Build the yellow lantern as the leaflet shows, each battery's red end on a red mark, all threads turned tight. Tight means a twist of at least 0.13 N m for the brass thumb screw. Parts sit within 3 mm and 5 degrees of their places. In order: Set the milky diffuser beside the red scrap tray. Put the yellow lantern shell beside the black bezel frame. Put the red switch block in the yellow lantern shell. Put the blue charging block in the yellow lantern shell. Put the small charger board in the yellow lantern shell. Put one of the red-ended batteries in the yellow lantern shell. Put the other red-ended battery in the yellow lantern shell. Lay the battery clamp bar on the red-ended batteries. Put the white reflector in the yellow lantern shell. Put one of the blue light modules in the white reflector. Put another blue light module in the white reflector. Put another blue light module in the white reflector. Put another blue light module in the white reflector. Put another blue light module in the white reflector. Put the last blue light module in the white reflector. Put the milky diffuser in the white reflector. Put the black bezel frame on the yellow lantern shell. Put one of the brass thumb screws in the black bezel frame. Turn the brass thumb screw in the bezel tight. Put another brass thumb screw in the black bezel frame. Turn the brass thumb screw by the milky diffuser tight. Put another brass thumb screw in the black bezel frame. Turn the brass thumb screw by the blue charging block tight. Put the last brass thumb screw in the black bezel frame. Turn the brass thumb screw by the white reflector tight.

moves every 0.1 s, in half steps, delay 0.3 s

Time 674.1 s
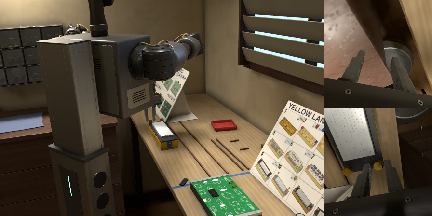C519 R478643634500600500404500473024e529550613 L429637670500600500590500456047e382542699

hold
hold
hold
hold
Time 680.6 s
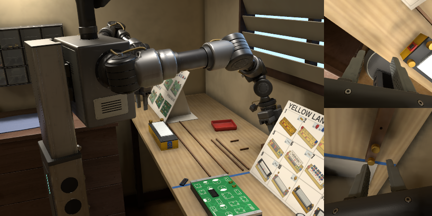C519 R608645550525594475571500570030e558550526 L467636653500600500565500424047e435542697

R500526500
R500510500
hold
hold
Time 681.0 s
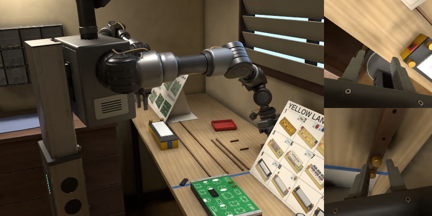C519 R608653550525594475571500570030e557556527 L467637653500600500565500424047e435542697

R500500500
hold
R500500500500500500470
hold
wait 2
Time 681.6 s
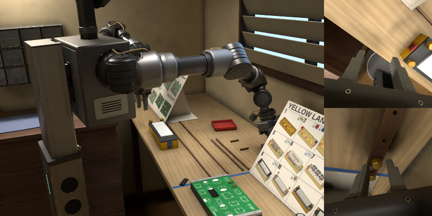C519 R608653550525594475571500570030e557556527 L467637653500600500565500424047e435542697

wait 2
R500474500
R496448501
R477426506503506501500
R449426511504514502500
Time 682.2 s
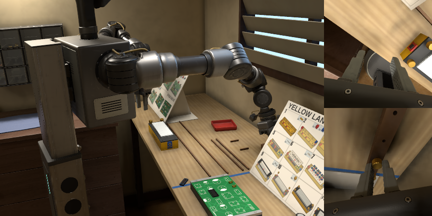C519 R608653550525594475571500570017e557556527 L467637653500600500565500424047e435542697

R417446520504526502500
R391470529505536504500
R374488533505542504500e494476509
R370490533505542504500e488464521
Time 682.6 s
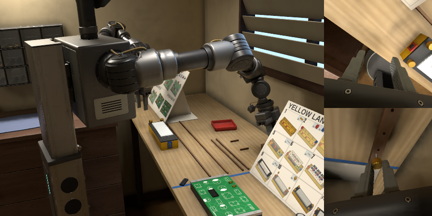C519 R602641551523594475575499566017e558544523 L467636653500600500565500424047e435542697

R367490533503542505500e484466530
R367492533503542505500e482472534
R367492533502544503500e482478534
R369492532502544503500e476476543
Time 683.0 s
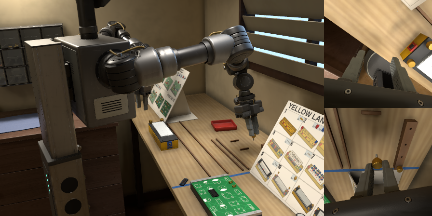C519 R580637557516595474589498545017e556539526 L467637653500600500565500424047e435542697

R367490533501544504500e474476544
R368490534499542503500
R367492536498542504500e474492547
R367492533498542504500e471494549
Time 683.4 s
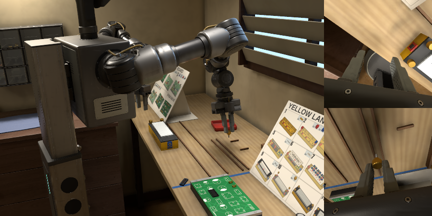C519 R559636562508596473597499523017e554535531 L467637653500600500565500424047e435542697

R369492532497542502500
R367490533497542502500
R370490533495542503500
R368490534495542503500
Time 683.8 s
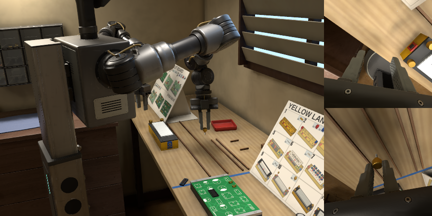C519 R534634569499596471600500496017e549533540 L467637653500600500565500424047e435542697

R374492533492542503500
R382500530494538502500
R413524521494528502500
R447546512497516502500
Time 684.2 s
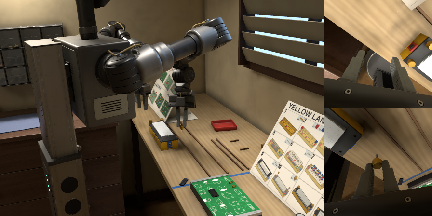C519 R507632576489595470594501467017e542537551 L467636653500600500565500424047e435542697

R479554505498508501500
R494548502
R500528500
R500512500
